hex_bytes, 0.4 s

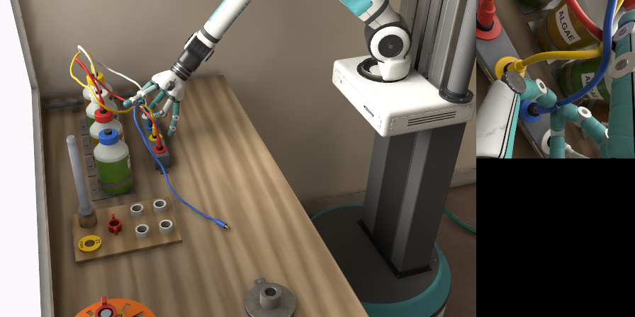R -271 907 1461, -63 67 -39, -53 0 85, 6, tips 0 -12 132, 100 -32 140, 6 7 130, -5 11 132, -89 -29 145. Base. Camera 998, 0 59 81, 100 0 0

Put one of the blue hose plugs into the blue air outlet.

7D98057D4804826801FFF800800800800800800800800800800800800800800800800800800
